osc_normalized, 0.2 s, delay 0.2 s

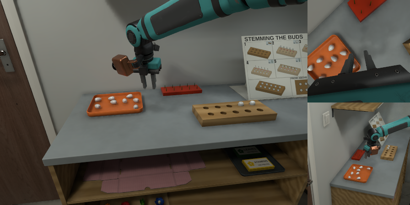R 783 128 886, 19 -18 -96, -68 -73 1, 31. Camera 107 411 1155, 82 -37 -43, -42 -91 -3

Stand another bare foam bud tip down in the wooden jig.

[0.132, 0.180, -0.064, -0.059, -0.158, 0.352, 0.44]
